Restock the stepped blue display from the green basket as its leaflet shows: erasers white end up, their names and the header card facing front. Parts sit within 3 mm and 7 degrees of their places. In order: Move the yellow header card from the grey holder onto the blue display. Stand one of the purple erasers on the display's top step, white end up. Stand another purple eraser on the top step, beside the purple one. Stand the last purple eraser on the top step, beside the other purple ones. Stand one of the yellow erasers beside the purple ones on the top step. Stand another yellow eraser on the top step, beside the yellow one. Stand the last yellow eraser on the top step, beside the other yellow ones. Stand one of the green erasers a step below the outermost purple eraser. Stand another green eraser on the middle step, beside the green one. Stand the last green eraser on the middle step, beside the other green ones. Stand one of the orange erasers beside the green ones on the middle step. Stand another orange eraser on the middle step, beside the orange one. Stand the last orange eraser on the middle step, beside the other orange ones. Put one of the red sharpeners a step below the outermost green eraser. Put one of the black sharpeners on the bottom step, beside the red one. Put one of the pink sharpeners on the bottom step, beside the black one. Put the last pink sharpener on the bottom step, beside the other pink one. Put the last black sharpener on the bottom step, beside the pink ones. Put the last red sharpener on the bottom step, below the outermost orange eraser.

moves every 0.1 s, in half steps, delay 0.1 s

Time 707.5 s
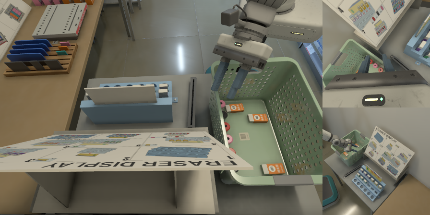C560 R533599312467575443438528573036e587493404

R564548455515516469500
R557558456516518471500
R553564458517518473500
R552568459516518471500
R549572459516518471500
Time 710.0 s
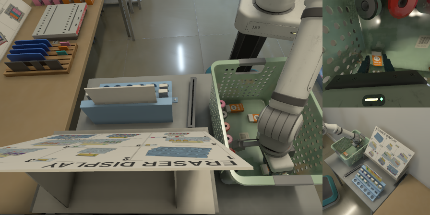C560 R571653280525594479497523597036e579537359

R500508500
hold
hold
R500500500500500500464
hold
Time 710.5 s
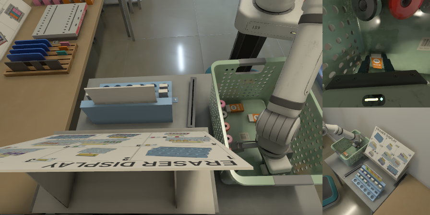C560 R571655280525594479497523597036e579538358

hold
hold
hold
hold
R499476506
R497448512500500503500
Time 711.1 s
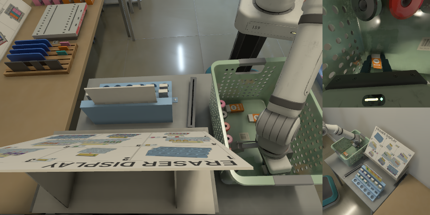C560 R571655280525594479497523597027e579538358

R488424524499498508500
R477414532497496517500
R461410539497494527500
R451410544495492534500
R445414546492490536500
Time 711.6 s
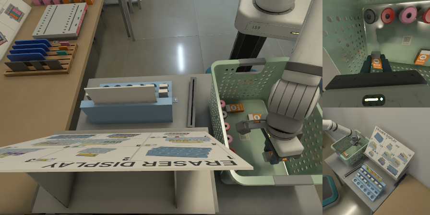C560 R564633288511597477490524596027e583517372

R440418547492490536500
R437420546492488536500
R436422548489486536500
R437422549486484535500
R435424550485482534500
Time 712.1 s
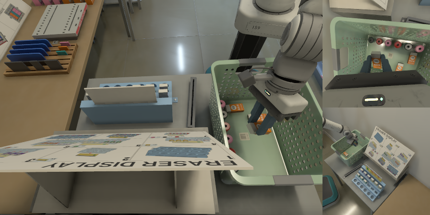C560 R550613299485594468473527592027e586503387

R434428549485482531500
R431434548485482531500
R430444547485482531500
R427454546485482531500
R420474547485482531500
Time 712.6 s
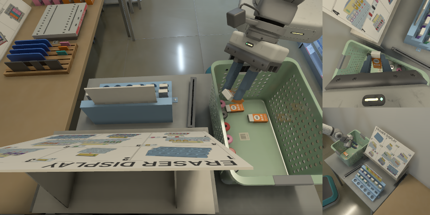C560 R532595312466580451449528581027e587492407

R416492547488480531500
R411506548488480531500
R409514548487478530500
R406520547486478528500
R407526549487478527500
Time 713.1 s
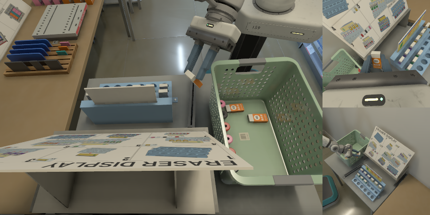C560 R507594326457560433425518564027e576493413

R407528546486474525500
R406526545487472522500
R407528542486470518500
R410528539486468515500
R412530535487466512500
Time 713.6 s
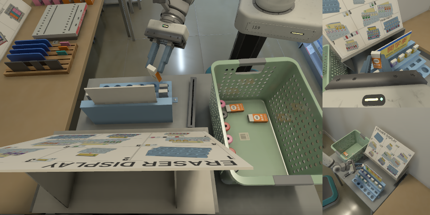C560 R481601339467542416409508540027e550506415

R415530533487466510500
R423534530487464510500
R429538525489464508500
R440548520490464507500
R454556515489464506500
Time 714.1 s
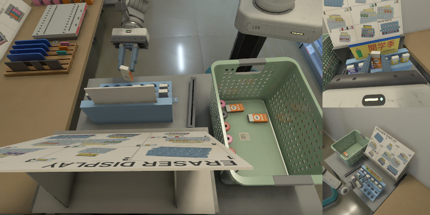C560 R460611347495531405400502506027e525531421

R474558509491468504500
R488556504494472502500
R499544498496478501500
R502532496497486500500
R503516498497494500500
